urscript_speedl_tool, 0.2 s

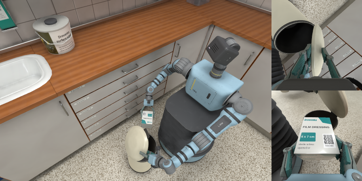R 100 1148 697, -9 61 -79, -99 0 11, 87. L 57 1086 365, -57 63 53, -80 -56 -19, 31. Camera 1579, 0 76 65, 100 0 0

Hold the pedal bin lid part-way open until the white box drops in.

speedl(in_tool([0.080, 0.021, 0.067, 0.00, 0.04, 0.00]), a=5) # right
rq_move(91) # right
speedl(in_tool([0.000, 0.000, 0.000, 0.00, 0.00, 0.00]), a=5) # left
rq_move(217) # left
